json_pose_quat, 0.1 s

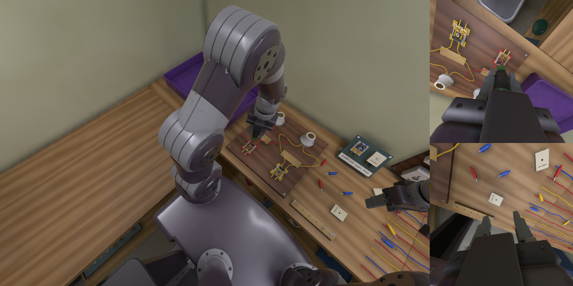R 422 -250 172, 1 -1 -100, 59 -81 1, 52. L 362 196 160, 0 0 -100, -36 93 0, 30. Base. Camera -13 46 749, 34 34 -88, 71 -70 0
{"right": {"position": [0.422, -0.250, 0.172], "rotation": [0.004, 0.951, 0.308, 0.003], "gripper": 0.052}, "left": {"position": [0.362, 0.196, 0.160], "rotation": [0.000, 0.181, -0.983, 0.000], "gripper": 0.030}, "base": [0.000, 0.000, 0.000]}

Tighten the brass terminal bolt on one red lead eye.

{"left": {"position": [0.362, 0.196, 0.158], "rotation": [0.000, 0.179, -0.984, 0.000], "gripper": 0.021}}
